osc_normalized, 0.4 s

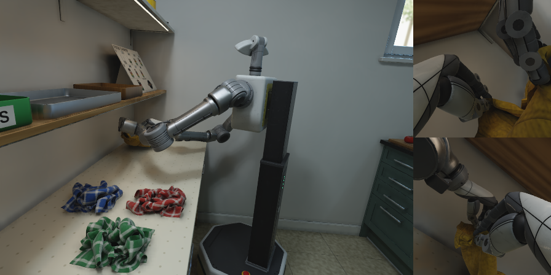R 681 170 936, 64 30 -71, 64 30 70, 0, tips 19 51 132, 24 61 136, 6 62 137, -11 53 131. L 804 202 937, 61 -31 -73, -52 54 -66, 0, tips 18 -46 133, 25 -58 136, 7 -55 134, -11 -51 131. Base. Camera -281 1248 1313, 42 -87 -26, -89 -45 7

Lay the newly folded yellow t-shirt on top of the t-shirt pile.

[0.070, -0.139, 0.172, 0.053, -0.122, -0.018, 1.00, 0.000, 0.000, 0.000, 0.000, 0.000, 0.000, 0.000, 0.000, 0.000, 0.000, 0.000, 0.000, 0.081, -0.163, 0.171, -0.099, -0.263, -0.119, 1.00, 0.000, -0.007, 0.001, 0.001, 0.006, 0.000, -0.001, 0.007, 0.001, 0.000, 0.000, 0.000, 0.000, 0.000, 0.000]
